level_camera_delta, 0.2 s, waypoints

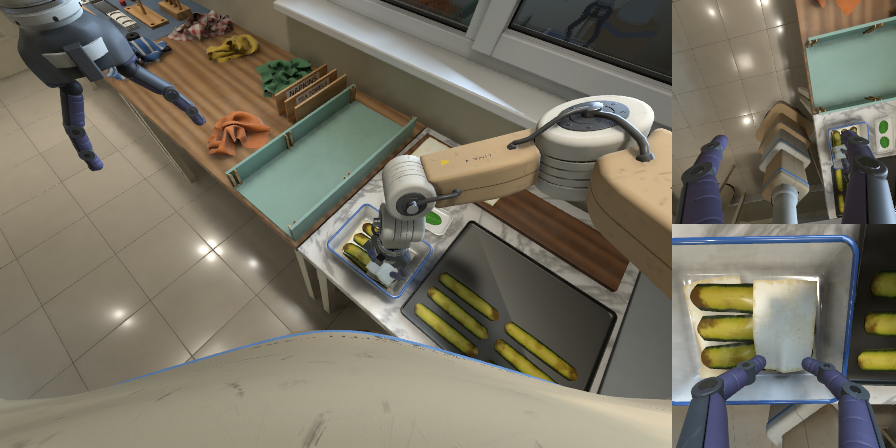R 117 610 229, 5 100 5, 72 0 -69, 40, tips 0 -29 146, 0 28 147. L -270 267 294, 0 100 0, 79 0 61, 126, tips 0 75 146, 0 -74 147. Base. Head 0 60. Camera 663, 0 87 49, 100 0 0

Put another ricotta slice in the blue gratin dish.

R500490500500500500501t500500500i500500500 L500500500 E500499
